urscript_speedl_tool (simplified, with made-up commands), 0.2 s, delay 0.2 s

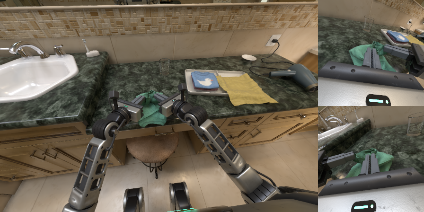R -8 352 380, -65 21 73, 76 5 65, 4. L -81 349 361, 41 21 89, 91 -5 -41, 3. Base. Head -6 48. Camera 432, 0 74 67, 100 0 0

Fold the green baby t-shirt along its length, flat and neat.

right: speedl(in_tool([-0.040, -0.010, -0.012, 0.00, 0.00, 0.00]), a=5)
right: rq_move(242)
left: speedl(in_tool([-0.047, 0.011, -0.017, 0.00, 0.00, 0.00]), a=5)
left: rq_move(242)
set_base([0.000, 0.000, 0.00])
set_head([0.00, 0.00])
